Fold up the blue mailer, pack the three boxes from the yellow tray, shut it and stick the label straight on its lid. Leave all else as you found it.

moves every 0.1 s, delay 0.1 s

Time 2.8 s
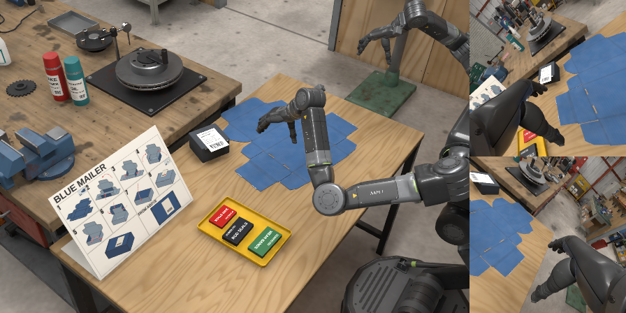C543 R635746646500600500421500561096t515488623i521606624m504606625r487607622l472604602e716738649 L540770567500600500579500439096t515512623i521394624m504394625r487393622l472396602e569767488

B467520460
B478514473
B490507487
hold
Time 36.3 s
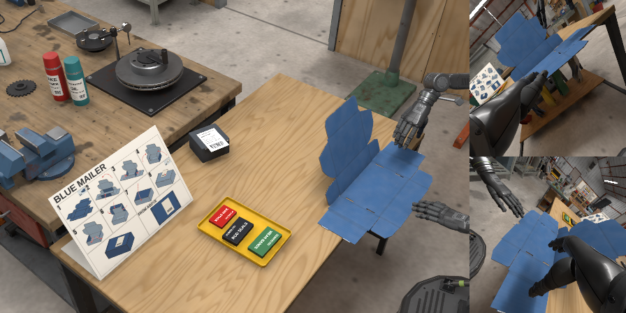C543 R662797589490599489433486427096t520491624i521606624m504607625r487608622l471605602e756757624 L672830514477595523566532433029t555396574i527357597m504347602r482355597l460378585e689807408

B497503490
B493510473
B488516456
L500499496501500500500 B486520448
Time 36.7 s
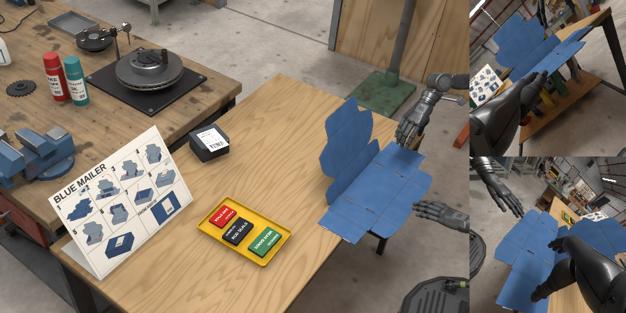C543 R666798591490599489430485430096t515488623i521606624m504607625r487607621l472604602e761757621 L673831514478595523564532430029t555396574i527357597m504347602r482355597l460378585e686807407

B486519449
B489515458
Rl500499501 B494508476
hold
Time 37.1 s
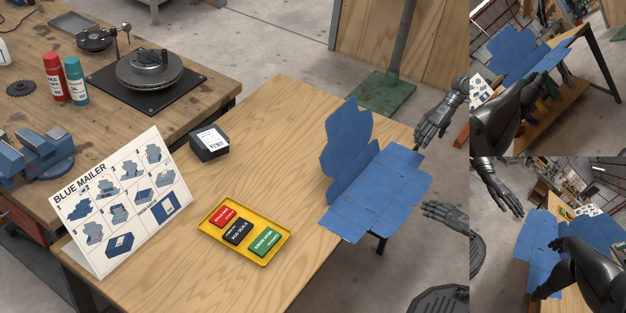C543 R683797588488599492421486440096t515488623i521606624m504607625r487607621l472604602e782757606 L678830512482594527553533422029t555396574i527357597m504347602r482355597l460378585e676807405

Rl499500500
Rl500501500
hold
hold
